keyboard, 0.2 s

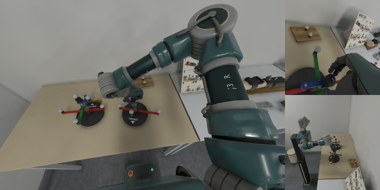R -51 443 317, 0 100 0, 71 0 70, 37, tips 15 21 124, 24 72 125, 6 74 125, -10 41 66, -21 39 60. Base. Head -8 52. Camera 631, 0 79 61, 100 0 0

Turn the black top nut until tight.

> w1 q23 x1
